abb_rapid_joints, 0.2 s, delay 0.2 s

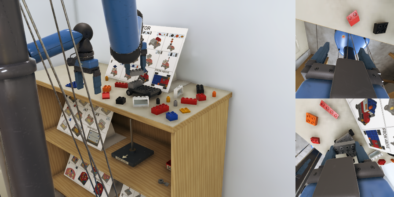R joints -40 25 83 0 -107 -28, 463 103 104, 0 1 -100, 93 -38 0, 62. L joints -15 -28 133 0 -105 20, 254 167 66, 0 0 -100, 9 -100 0, 94. Torso joints 716. Base. Camera -420 -787 458, 68 63 -36, 67 -74 -3
T_ROB_R: MoveAbsJ [-39.9,24.8,82.8,0.2,-107.5,-27.9], vmax, fine, tool0;
T_ROB_R: g_MoveTo 62.4;
T_ROB_L: MoveAbsJ [-14.9,-27.9,133.0,0.0,-105.1,20.0], vmax, fine, tool0;
T_ROB_L: g_MoveTo 94.0;
Set_torso [715.8];
Set_base [0.0,0.0,0.0];

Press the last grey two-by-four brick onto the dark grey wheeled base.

T_ROB_R: MoveAbsJ [-40.2,25.1,82.4,0.0,-107.4,-27.6], vmax, fine, tool0;
T_ROB_R: g_MoveTo 52.4;
T_ROB_L: MoveAbsJ [-14.1,-28.1,133.1,0.2,-104.9,19.2], vmax, fine, tool0;
Set_base [10.3,-41.2,1.1];
